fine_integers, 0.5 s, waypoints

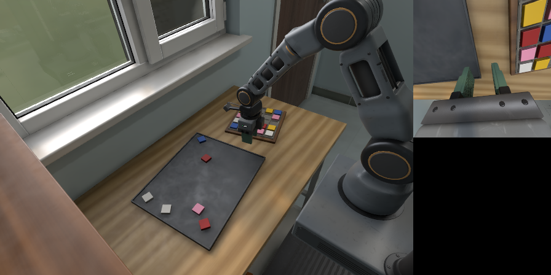R 466 -23 80, 0 0 -100, 20 -98 0, 37. Base. Camera 106 545 689, 54 -51 -67, -75 -66 -9
46610,-2338,7970,31231,3085,-59,3723,0,0,0

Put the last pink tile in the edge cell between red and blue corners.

45171,17455,8008,31311,2222,-48,3723,-2,0,-5
